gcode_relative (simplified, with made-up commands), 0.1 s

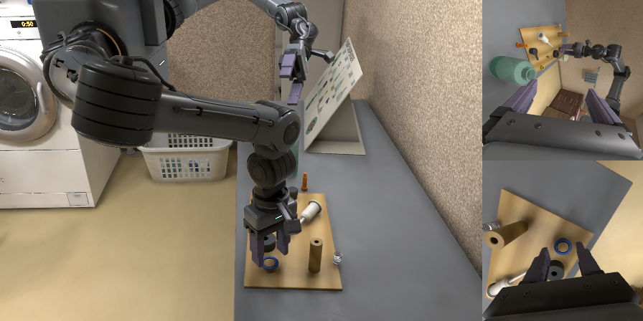R 418 -314 851, 0 0 -100, -74 -68 0, 51. L 418 115 1043, -11 -89 -44, -19 -41 89, 94. Base. Camera 486 -965 1454, -16 85 -51, 98 17 -2

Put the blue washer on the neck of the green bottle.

T2 G91 G1 X-3.5 Y0.3 Z-9.4 A-3.0 B-9.1 C0.3 S94.0
